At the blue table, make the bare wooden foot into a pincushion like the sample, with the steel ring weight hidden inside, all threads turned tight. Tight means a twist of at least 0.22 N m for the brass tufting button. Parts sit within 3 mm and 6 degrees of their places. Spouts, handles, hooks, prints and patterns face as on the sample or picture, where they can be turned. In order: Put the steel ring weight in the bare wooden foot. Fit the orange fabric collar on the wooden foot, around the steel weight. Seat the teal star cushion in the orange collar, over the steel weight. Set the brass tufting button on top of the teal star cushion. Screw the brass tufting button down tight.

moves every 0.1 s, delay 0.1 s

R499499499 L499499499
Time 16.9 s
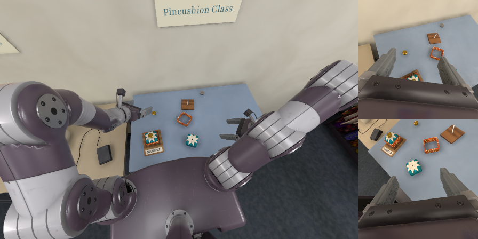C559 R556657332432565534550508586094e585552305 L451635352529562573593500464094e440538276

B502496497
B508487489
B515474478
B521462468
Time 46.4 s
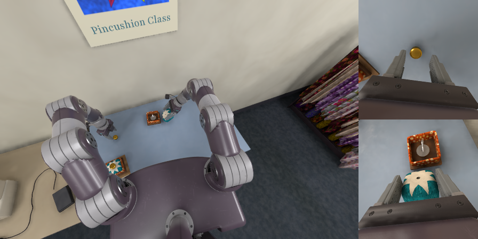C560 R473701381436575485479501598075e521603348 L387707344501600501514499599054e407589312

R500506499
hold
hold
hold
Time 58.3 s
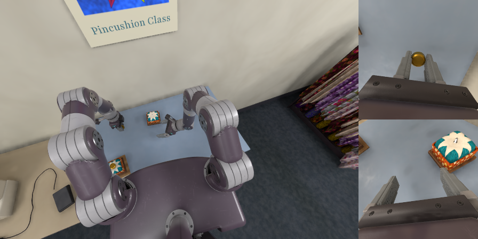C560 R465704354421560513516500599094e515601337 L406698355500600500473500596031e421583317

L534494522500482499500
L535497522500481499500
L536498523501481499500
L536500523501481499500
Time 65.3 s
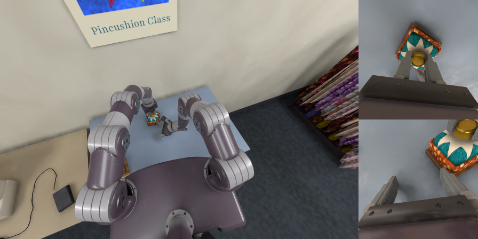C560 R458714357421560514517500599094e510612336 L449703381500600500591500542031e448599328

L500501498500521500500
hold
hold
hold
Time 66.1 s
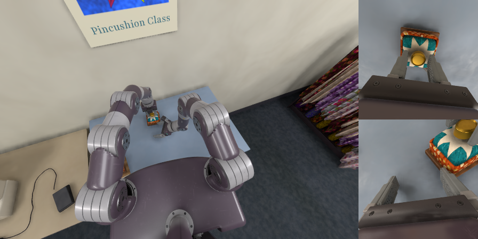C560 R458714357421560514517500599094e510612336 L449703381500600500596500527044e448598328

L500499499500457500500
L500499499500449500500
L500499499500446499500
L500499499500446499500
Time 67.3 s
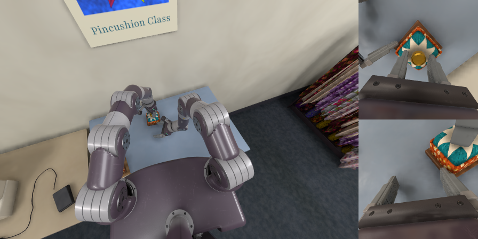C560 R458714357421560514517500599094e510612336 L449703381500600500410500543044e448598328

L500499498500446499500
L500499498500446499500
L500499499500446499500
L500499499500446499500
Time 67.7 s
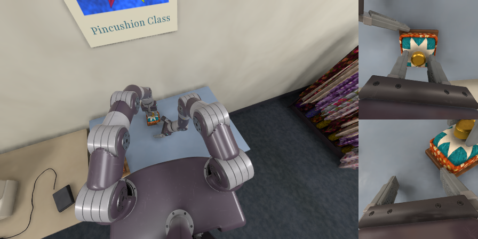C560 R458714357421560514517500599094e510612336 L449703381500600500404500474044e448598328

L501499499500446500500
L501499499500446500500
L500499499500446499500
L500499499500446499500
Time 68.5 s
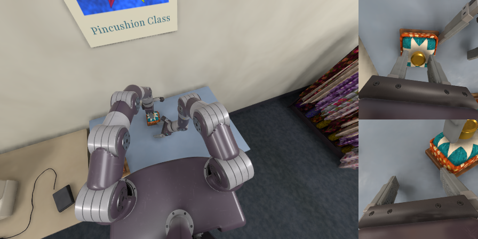C560 R458714357421560514517500599094e510612336 L449703381500600500531500405044e448599328

L500499499500446499500
L500499499500448500500
L500499499500453500500
L500499499501461500500
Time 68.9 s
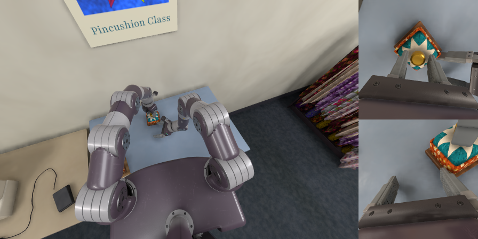C560 R458714357421560514517500599094e510612336 L449703381500600500588500453044e448599328

L500499499501477500500
hold
hold
L500499499500500500460
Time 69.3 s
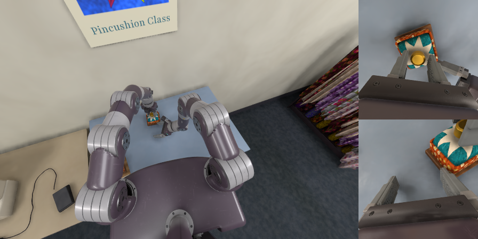C560 R458714357421560514517500599094e510612336 L449703381500600501596500471044e448598328

L500499499500500500460
L500499499500500500462
hold
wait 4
L500499499500516500500
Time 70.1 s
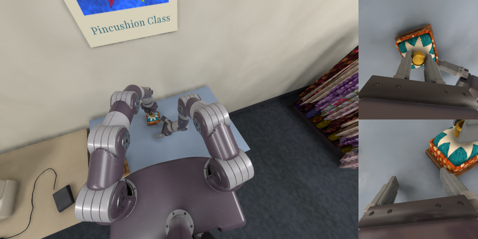C560 R458714357421560514517500599094e510612336 L449703381500600500596500472031e448598328

L500500499500533500500
L500500499500544501500
L500500499500550501500
L500500499500553501500
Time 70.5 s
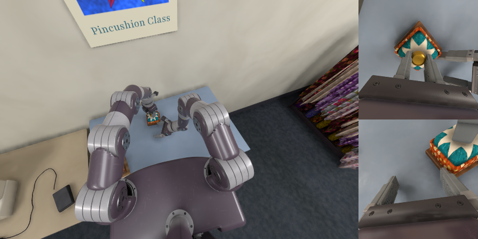C560 R458714357421560514517500599094e510612336 L449703381500600500563500422031e448599328

L500500499500554501500
L500500498501554501500
L500500498501554501500
L500500499500554501500
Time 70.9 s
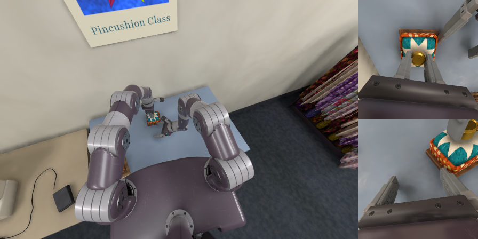C560 R458714357421560514517500599094e510612336 L449703381500600500487500401031e448598328

L500501499500554501500
L500500499501554501500
L500500498501554500500
L500500498500554500500
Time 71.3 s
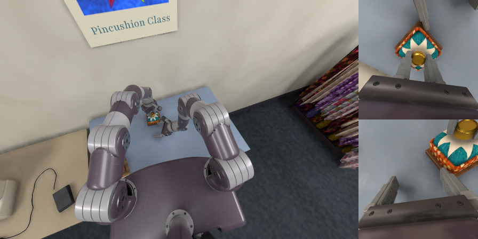C560 R458714357421560514517500599094e510612336 L449703381500600500419500441031e448599328

L500501498500554501500
L500500499501554501500
L500500499500554501500
L500500499500554501500
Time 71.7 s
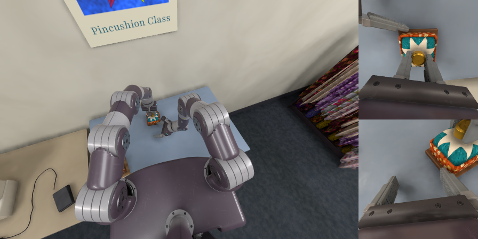C560 R458714357421560514517500599094e510612336 L449703381500600500404500527031e448599328

L500500499500554501500
L500500499500554501500
L500500499501554501500
L500500499501554501500
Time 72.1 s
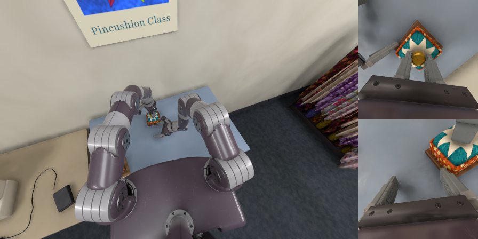C560 R458714357421560514517500599094e510612336 L449703381501600500453501588031e448599328

L500501499501554501500
L500501499501554501500
L500501499501554501500
L500501499502554501500
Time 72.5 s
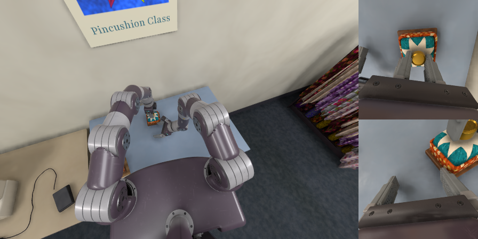C560 R458714357421560514517500599094e510612336 L449703381501600499522501598031e448599328

L500501499502554501500
L500501499501554501500
L500501499501553500500
L500501499501547500500
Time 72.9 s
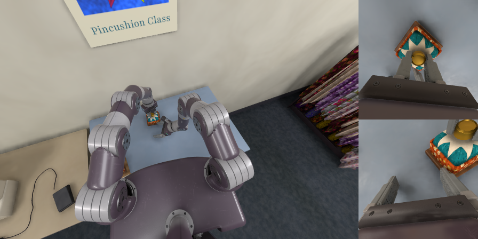C560 R458714357421560514517500599094e510612336 L449703381500600500585500552031e448599328

L500500499501539500500
L500500499500523500500
L500500499500508500500
hold
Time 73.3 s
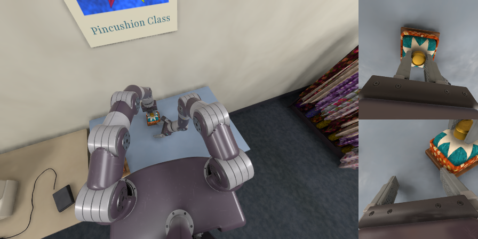C560 R458714357421560514517500599094e510612336 L449703381500600500598500518031e448599328

hold
L500500499500499500514
L500499499500497500500
L500499499500484500500
L500498500501469500500
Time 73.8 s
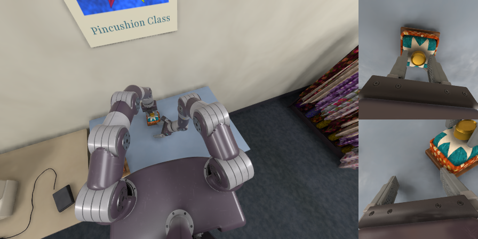C560 R458714357421560514517500599094e510612336 L449703381500600500598500522045e448599328

L500498499501457500500
L501499499500450499500
L501499499500447499500
L500499499500446499500
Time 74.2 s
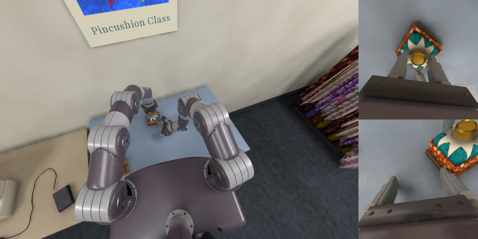C560 R458714357421560514517500599094e510612336 L449703381500600500563500577045e448599328

L500499499500446500500
L500499499500446500500
L500499499500446499500
L500499499500446499500
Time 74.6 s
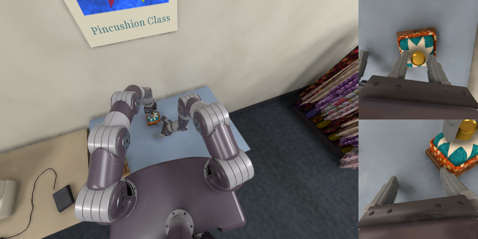C560 R458714357421560514517500599094e510612336 L449703381500600500488500599045e448599328

L500499499500446499500
L500499499500447499500
L500499499500447499500
L500499499500446500500
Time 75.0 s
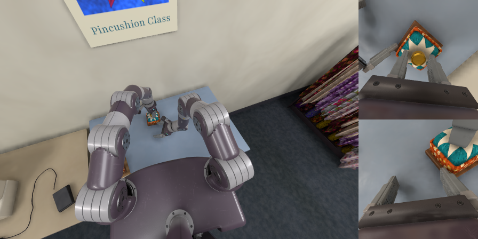C560 R458714357421560514517500599094e510612336 L449703381500600500420500560045e448599328

L500499498500446500500
L500499499500446499500
L500499499500446499500
L500499499500446499500
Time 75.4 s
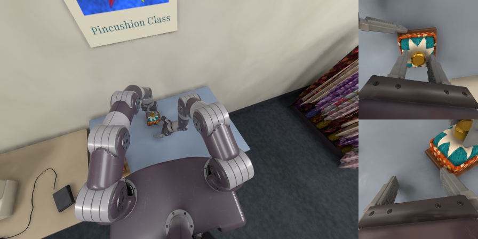C560 R458714357421560514517500599094e510612336 L449703381500600500403500474045e448599328

L500499499500446499500
L500499499500446499500
L500499499500446499500
L500499499500446500500
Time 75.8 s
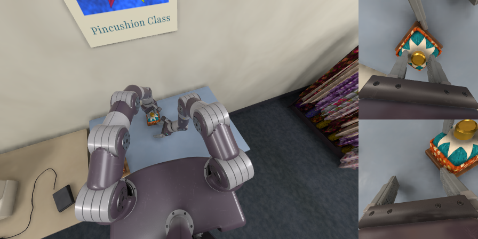C560 R458714357421560514517500599094e510612336 L449703381500600500443500418045e448599328

L500499499500447500500
L501499498500447499500
L500499498500446499500
L500499499500446500500
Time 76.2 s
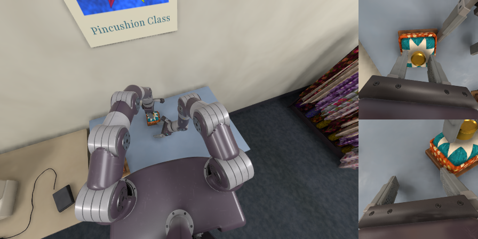C560 R458714357421560514517500599094e510612336 L449703381500600500530500405045e448599328

L500499499500446500500
L500499499500447499500
L500499499501453499500
L500499499500462500500
